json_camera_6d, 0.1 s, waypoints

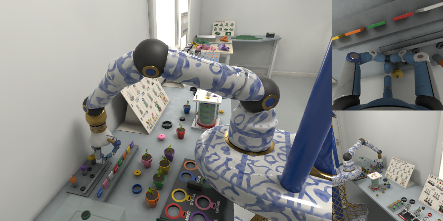R -255 202 821, 1 88 48, -87 24 -42, 13, tips 0 -14 132, 12 7 131, -13 8 132. Base. Camera 602, -2 -88 -48
{"arm": {"position": [-0.255, 0.202, 0.821], "rotation": [0.487, 0.410, -0.771, -0.873, 0.243, -0.423], "gripper": 0.013, "thumb": [0.000, -0.014, 0.132], "index": [0.012, 0.007, 0.131], "middle": [-0.013, 0.008, 0.132]}, "base": [0.000, 0.000, 0.000]}

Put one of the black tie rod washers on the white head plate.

{"arm": {"position": [-0.255, 0.199, 0.819], "rotation": [0.487, 0.409, -0.772, -0.873, 0.244, -0.422], "gripper": 0.000, "thumb": [0.000, -0.012, 0.131], "index": [0.008, 0.005, 0.129], "middle": [-0.008, 0.006, 0.129]}, "base": [0.000, 0.001, 0.000]}
